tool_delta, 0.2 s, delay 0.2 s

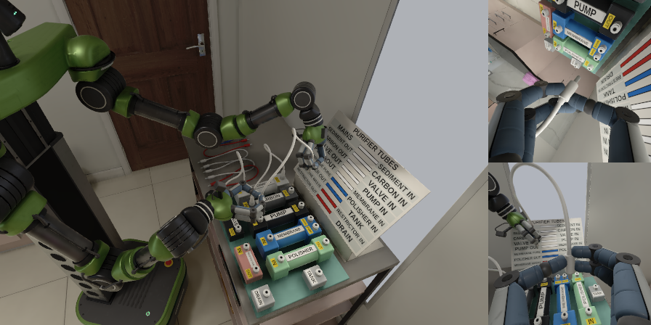R 56 573 457, 98 1 21, 21 -6 -97, 5, tips 0 -11 126, 12 11 130, -12 12 130. L 221 631 614, -8 68 -73, 78 50 38, 0, tips 0 6 126, 12 -14 131, -12 3 125. Base. Camera 1757, 1 70 72, 100 -1 0

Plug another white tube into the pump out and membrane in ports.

R384490503532503499495t500517488i500485491m500484490 L557554567499500499500t500481484i500524485m500508494 B500500500
